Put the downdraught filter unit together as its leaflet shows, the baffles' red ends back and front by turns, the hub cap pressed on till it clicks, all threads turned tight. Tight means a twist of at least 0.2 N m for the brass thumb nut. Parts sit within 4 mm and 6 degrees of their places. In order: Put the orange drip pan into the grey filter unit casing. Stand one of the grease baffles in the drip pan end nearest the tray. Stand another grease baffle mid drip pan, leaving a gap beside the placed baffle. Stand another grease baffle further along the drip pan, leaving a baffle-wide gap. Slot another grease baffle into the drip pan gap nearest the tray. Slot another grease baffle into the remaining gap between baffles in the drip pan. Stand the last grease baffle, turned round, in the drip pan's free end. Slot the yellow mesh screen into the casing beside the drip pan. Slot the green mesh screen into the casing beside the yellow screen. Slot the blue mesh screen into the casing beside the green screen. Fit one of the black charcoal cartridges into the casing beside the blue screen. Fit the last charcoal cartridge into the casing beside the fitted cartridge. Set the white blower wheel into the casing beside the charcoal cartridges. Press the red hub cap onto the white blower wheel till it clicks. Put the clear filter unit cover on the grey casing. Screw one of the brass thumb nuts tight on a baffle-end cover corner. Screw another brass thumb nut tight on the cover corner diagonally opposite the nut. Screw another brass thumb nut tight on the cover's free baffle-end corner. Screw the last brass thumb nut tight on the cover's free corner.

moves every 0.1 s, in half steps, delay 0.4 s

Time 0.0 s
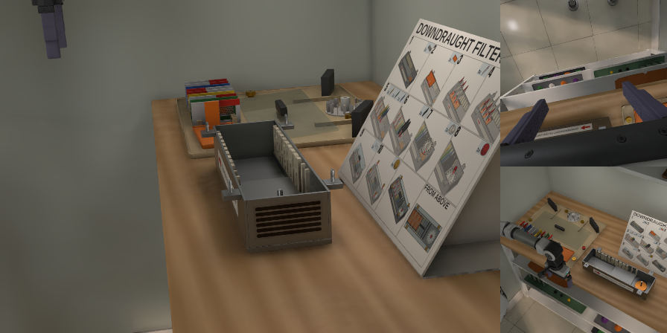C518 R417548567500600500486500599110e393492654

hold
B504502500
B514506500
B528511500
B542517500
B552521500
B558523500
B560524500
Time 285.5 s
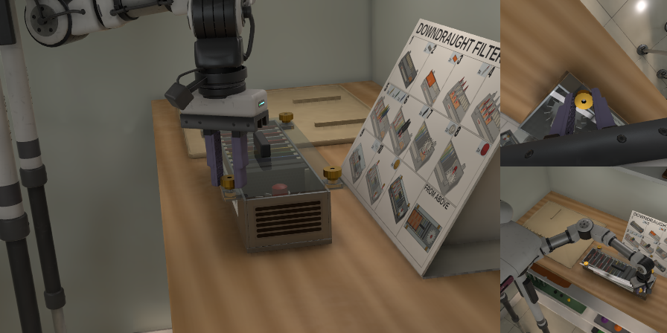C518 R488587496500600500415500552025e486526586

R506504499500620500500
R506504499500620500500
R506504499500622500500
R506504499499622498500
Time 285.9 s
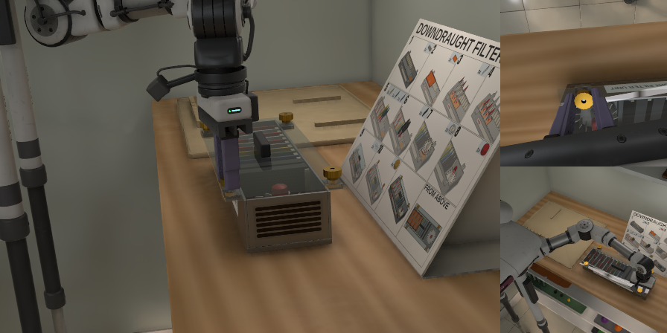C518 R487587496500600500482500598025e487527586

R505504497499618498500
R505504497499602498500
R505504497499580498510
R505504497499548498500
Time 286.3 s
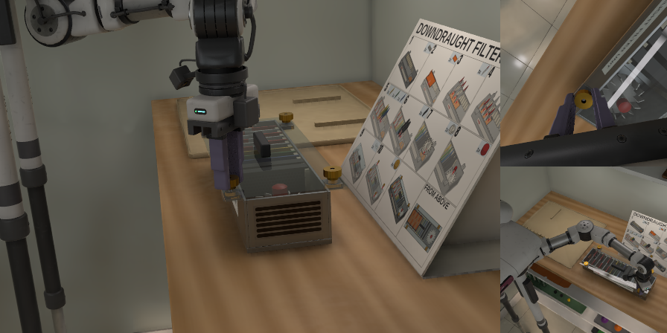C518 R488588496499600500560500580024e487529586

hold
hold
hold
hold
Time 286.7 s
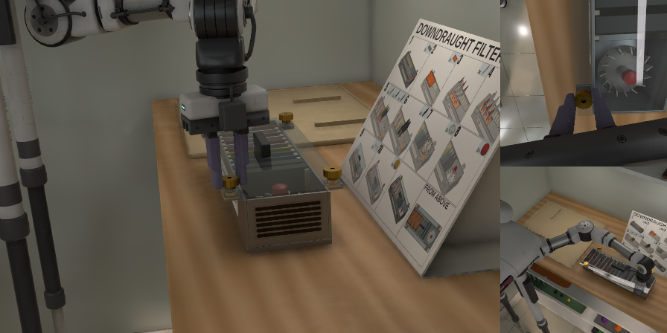C518 R488588496499600501596501528024e487530586

R498500501500496500500
R500500500500472500500
R500500500500444500500
R500498500500412500500
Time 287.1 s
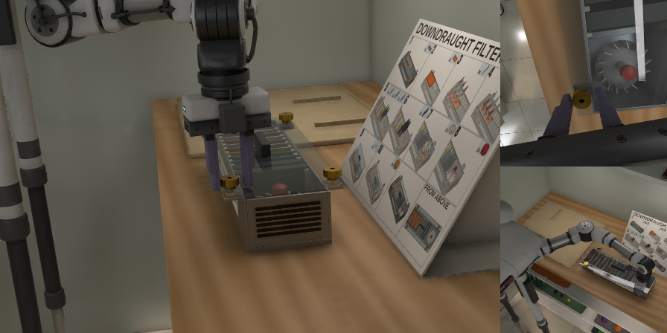C518 R488588496500600500597500524034e487530586

R498500501500390500500
R500500500500378500500
R500500500500376500500
R500500500500374500500
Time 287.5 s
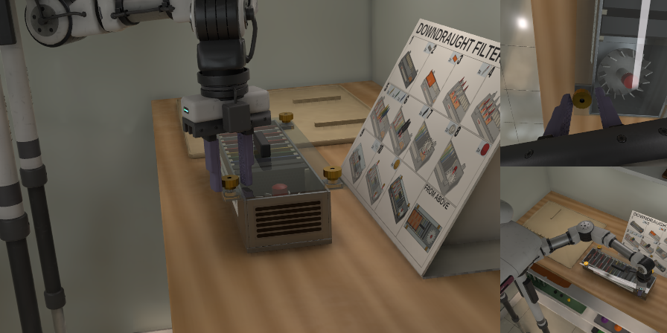C518 R488588496500600500588500548034e487530586

R500500500500374500500
R500500500500376500500
R500500500500376500500
R500500500499376498500
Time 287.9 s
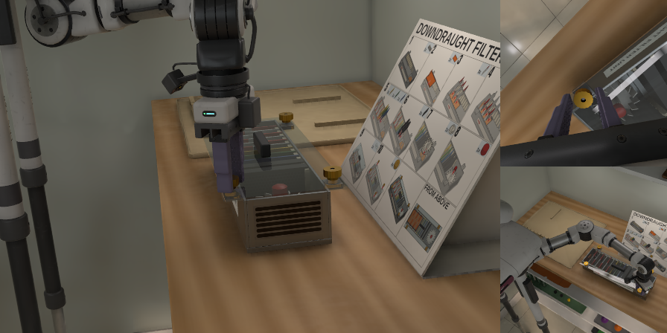C518 R488588496500600501524500597034e487529586

R500500500499376498500
R500500500498376501500
R500500500498374501500
R500500500500374500500
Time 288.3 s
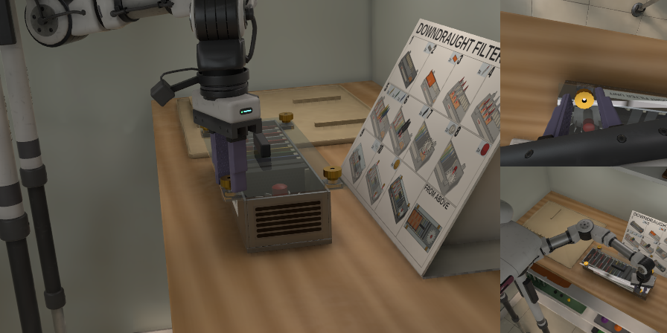C518 R488588496500600501441499581034e487527586

R500500500500376500500
R500500500500376500500
R500500500500376500500
R499500498500376500500
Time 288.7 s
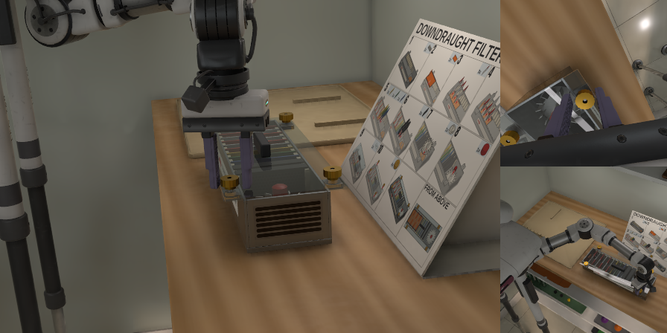C518 R488588496500600500400500508034e486525586

R500498500499376498500
R501500502499374498500
R500500500498374501500
R500500500498376501500
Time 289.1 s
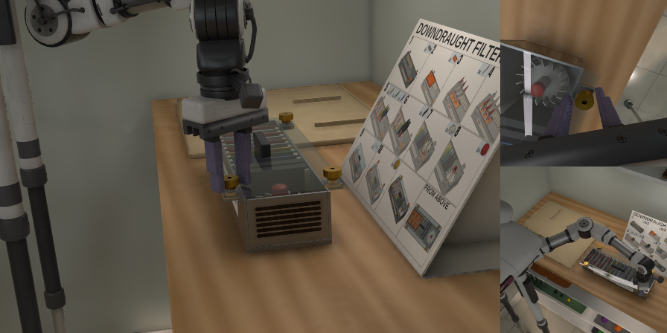C518 R488588496500600501429500430034e486523586

R502500499500376500500
R500500500500376500500
R500500500500378500500
R500498500500396500500
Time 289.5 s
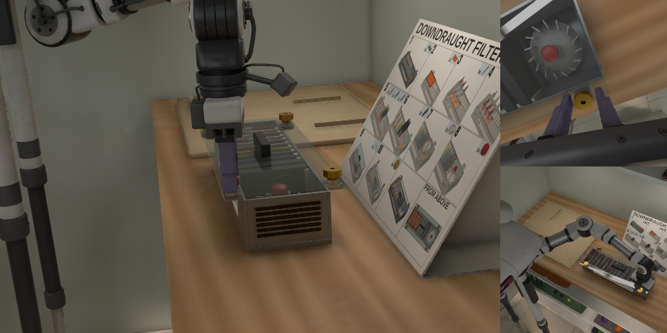C518 R488588496500600500508500400034e485520586

R500500500500420500466
R500500500500454500500
R500500500500482500500
hold
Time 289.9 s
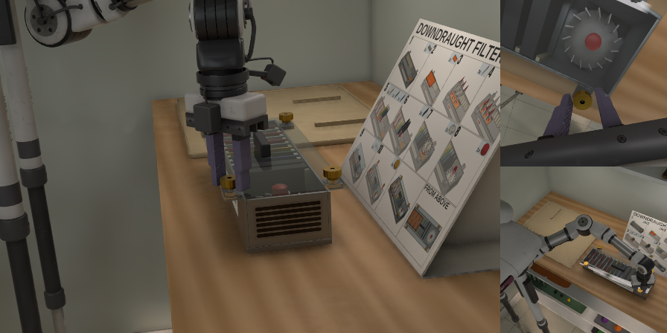C518 R488588496500600500580500440034e484516585

hold
hold
R503500498500528500500
R503500498500558500500
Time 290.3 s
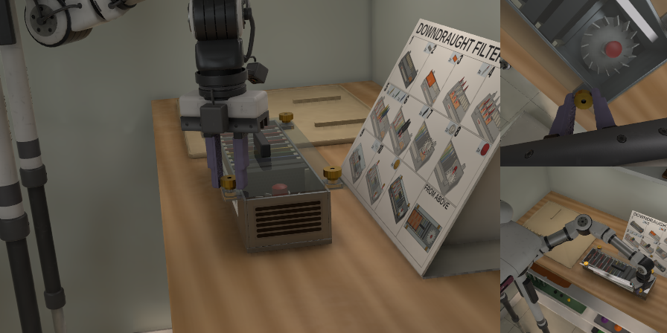C518 R488588496500600501593500464025e483515585

R503500498500592500500
R503500498500612500500
R503500498500624500500
R503500498500626500500
R503500498500626500500
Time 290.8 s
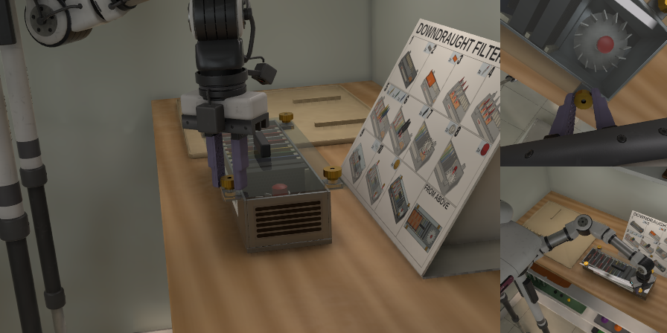C518 R488588496500600501582500443024e483515585

R503500498500626500500
R503500498500626500500
R503500498500628500500
R503498498500628500500
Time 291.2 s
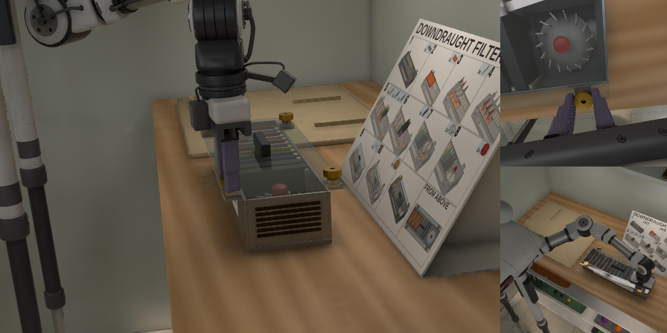C518 R488588496500600501513501401024e485519586

R503498498500626500500
R503498498500626500500
R503498498500626500500
R503498498500626500500
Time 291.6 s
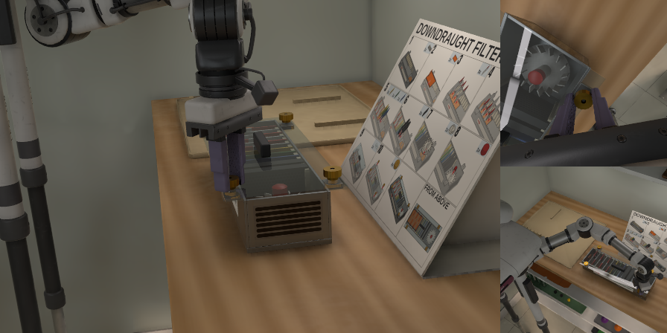C518 R488588496500600501433500426024e486522586

R503498498498626501500
R503498498498626501500
R503498498500626500500
R503498498500628500500
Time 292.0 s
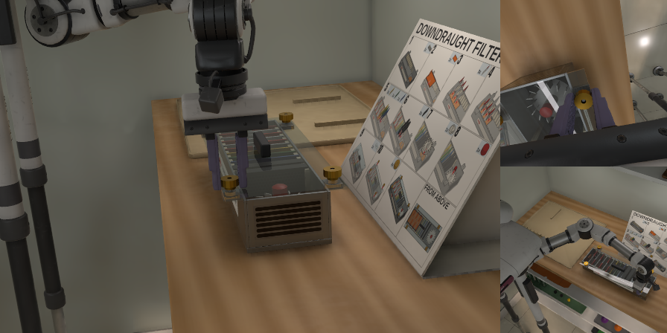C518 R488588496500600501400500502024e486524586

R503498498500628500500
R503498498500626500500
R503498498500626500500
R503498498500626500500
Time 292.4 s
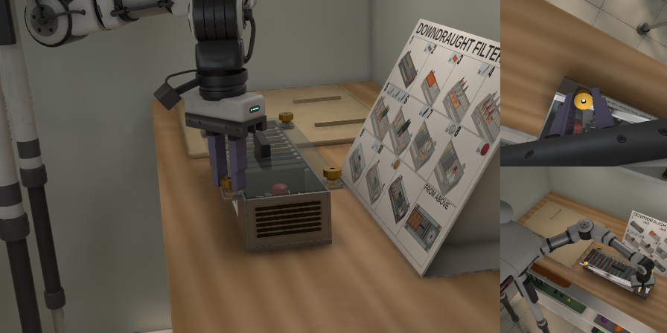C518 R488588496500600501436499577024e487527586

R503498498500626500500
R503498498499626498500
R503498498499624498500
R503498498499608498500
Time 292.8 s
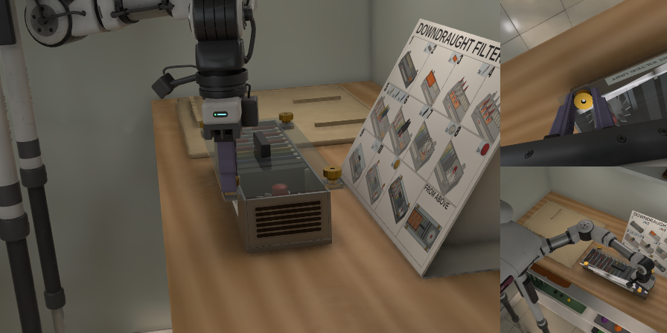C518 R488588496499600501517499599024e487528586

R503498498500584500510
R503498498500548500500
R503498498499520498500
hold
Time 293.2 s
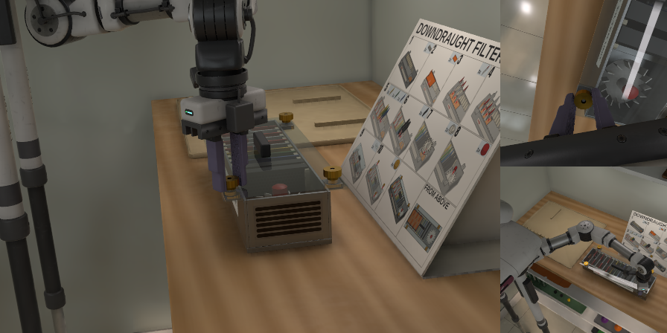C518 R488588496500600501585500553024e487530586

hold
hold
R500500500500496500500
R500500500500474500500
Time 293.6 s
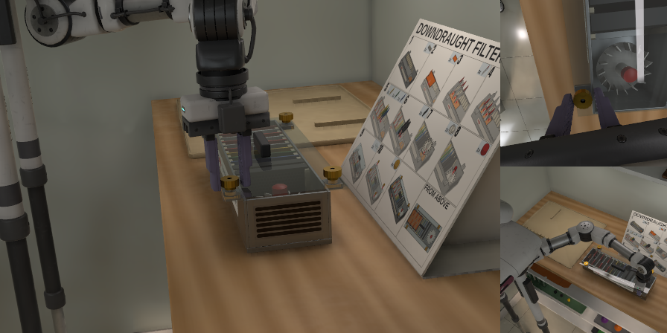C518 R488588496500600500596500527035e487530586

R500500500500444500500
R500500500498412501500
R500500500498390501500
R500500500500378500500
R500500500500376500500
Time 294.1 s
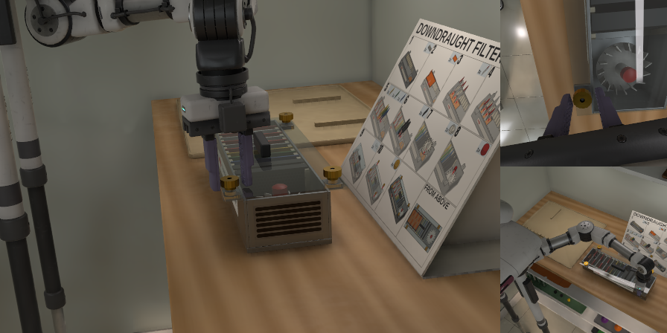C518 R488588496500600500595500533034e487530586

R500500500500374500500
R500500500498374501500
R500500500498376501500
R500500500498376501500
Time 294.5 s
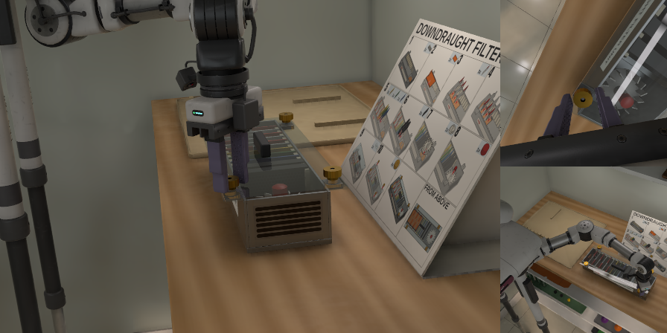C518 R488588496500600500551500586034e487529586

R500500500500376500500
R500500500500376500500
R500500500500376500500
R500500500498374501500
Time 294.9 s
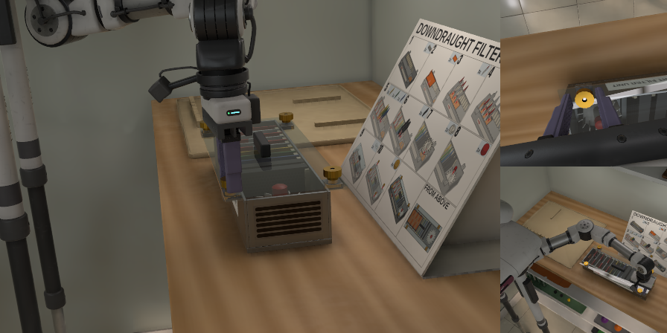C518 R488588496500600500468500595034e487527586

R500500500498374501500
R500500500500376500500
R500498500500376500500
R500498500500376500500
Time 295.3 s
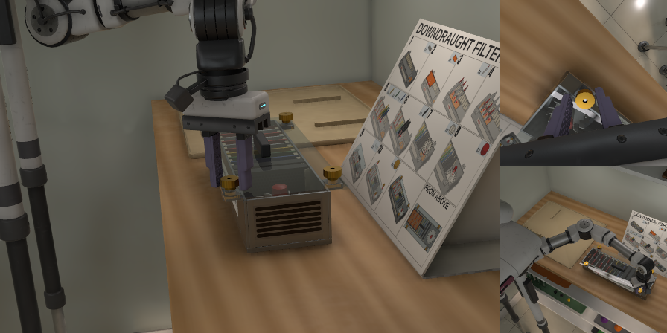C518 R488588496500600500407500537034e486526586

R500500500500376500500
R500500500500376500500
R500500500500376500500
R500500500500374500500
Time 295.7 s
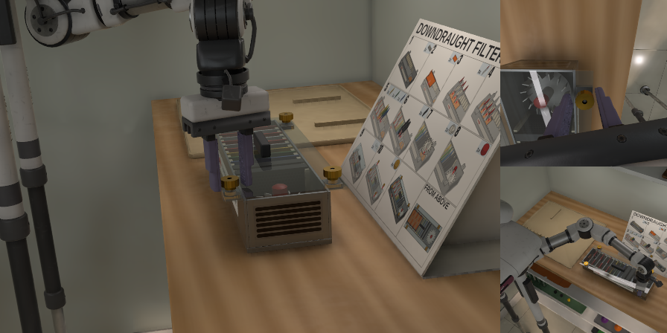C518 R488588496500600500411500454034e486523586

R500500500498374501500
R500500500500376500500
R500500500500376500500e497490499
R500500500500378500500
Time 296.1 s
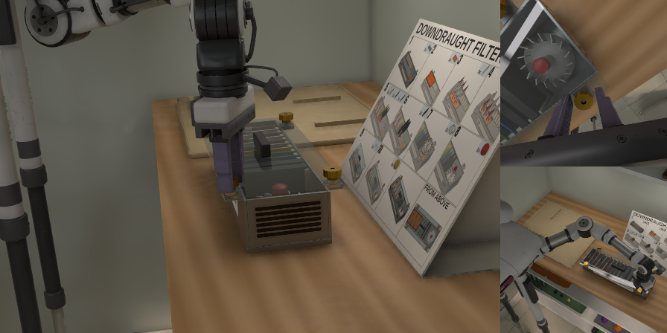C518 R488588496500600501478500403034e485520586

R500500500500396500500
R500500500500420500466
R500500500500454500500
R500500500
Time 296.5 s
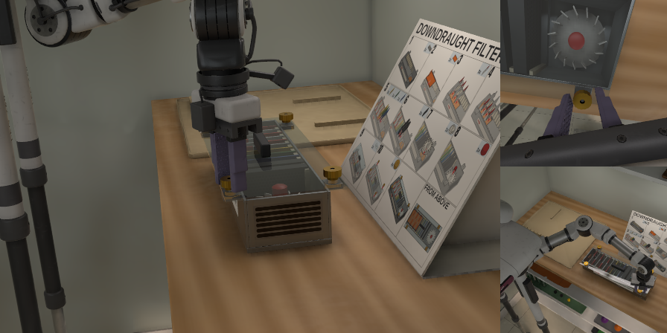C518 R488588496500600500560500420034e484518585

hold
R503500498500500500500
hold
hold
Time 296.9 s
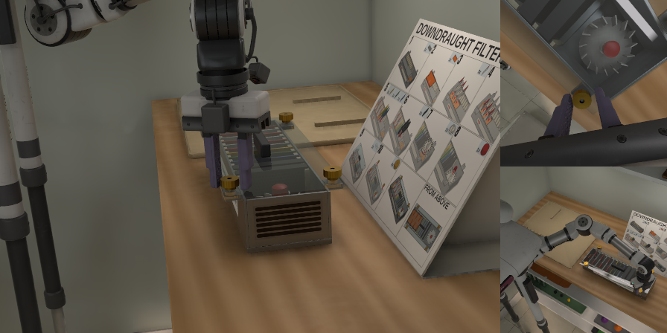C518 R488588496500600500594501465028e484516585

R503500498499528498500
R503500498499560498500
R503500498500592500500
R503500498500612500500
R503500498500624500500
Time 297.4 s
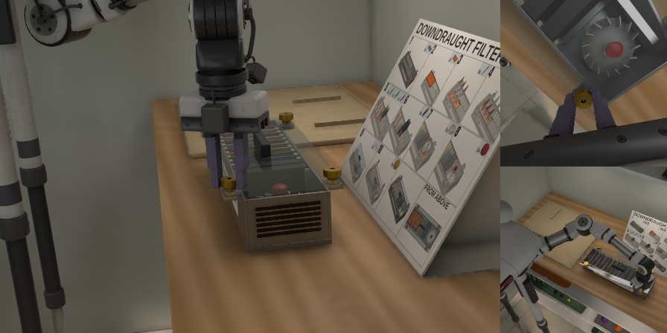C518 R488588496500600501594501466025e484516585

R503500498500628500500
R503500498500628500500
R503498498500626500500
R503498498500626500500
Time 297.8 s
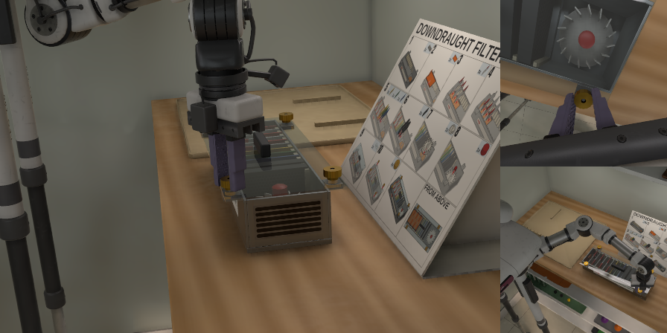C518 R488588496500600501555501416025e484518585

R503498498500628500500
R503498498498628501500
R503498498498626501500
R503498498497626499500
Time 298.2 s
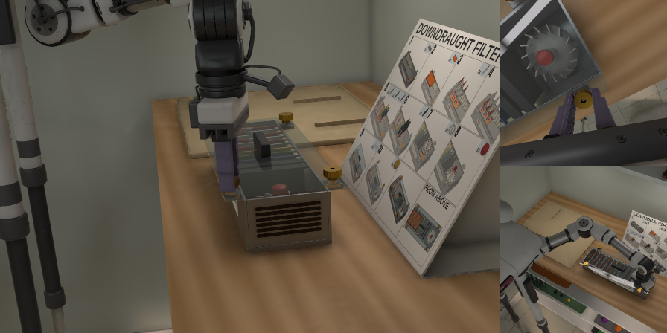C518 R488588496500600501472501404025e485521586

R503498498499628498500
R503498498499628498500
R503498498500628500500
R503498498500628500500
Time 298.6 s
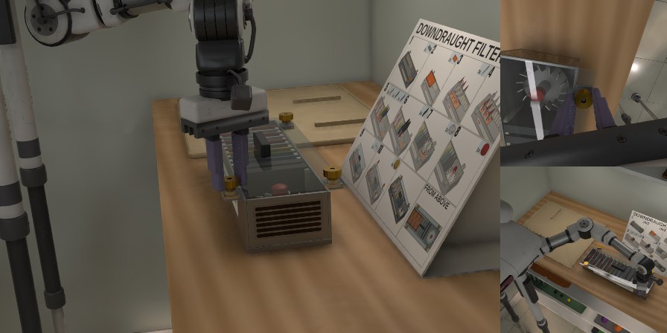C518 R488588496499600501409500459025e486524586

R503498498500626500500
R503498498500626500500
R503498498500628500500
R503498498500628500500
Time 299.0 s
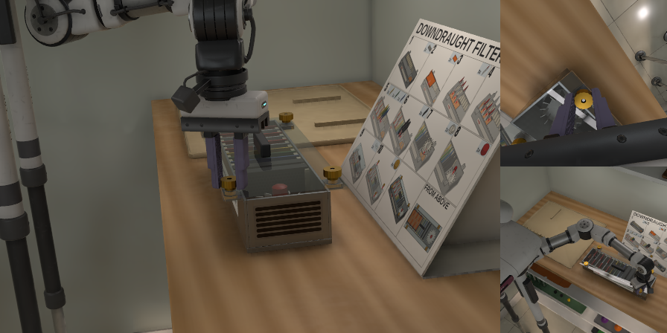C518 R488588496500600501410499543025e487526586

R503498498500628500500
R503498498500626500500
R503498498500626500500
R503498498499626498500
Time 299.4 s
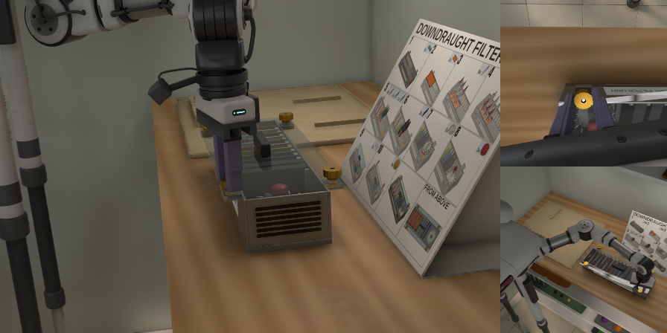C518 R488588496500600500474499597025e487528586

R503498498499624498500
R503498498499608498500
R503498498500584500510
R503498498500550500509
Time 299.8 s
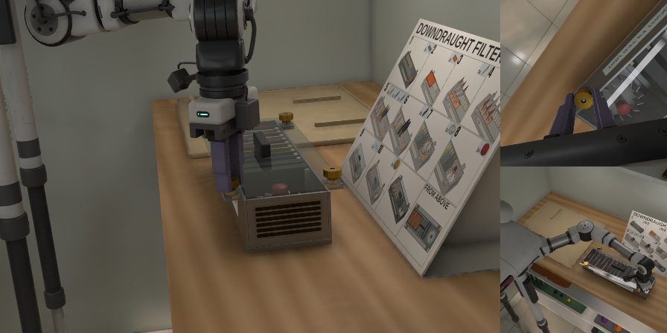C518 R488588496499600501556500583025e487529586

hold
hold
hold
hold
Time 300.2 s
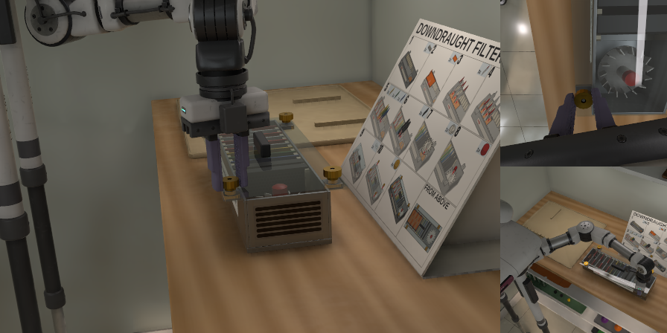C518 R488588496499600501595500530025e487530586

R498500501499496498500
R498500501500474500500
R500500500500444500500
R502500499500410500500
R500500500500386500500
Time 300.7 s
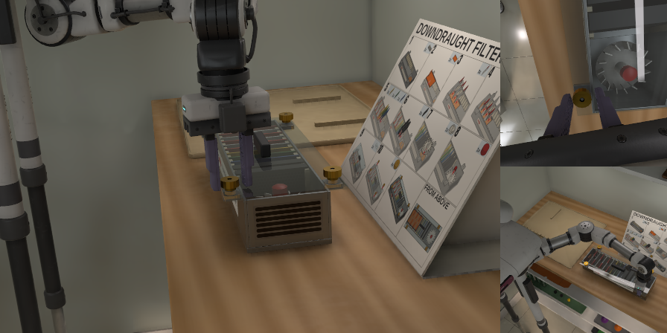C518 R488588496500600500597500526034e487530586

R500500500500374500500
R500500500500372500500
R500500500498372501500
R500500500498372501500
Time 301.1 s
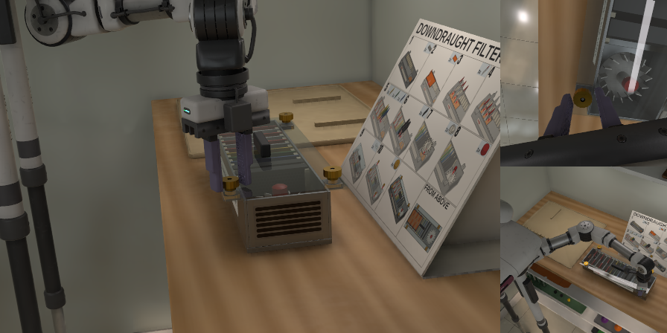C518 R488588496500600500582500558034e487530586

R500500500500372500500
R500500500500370500500
R500500500500370500500
R501500502500372500500
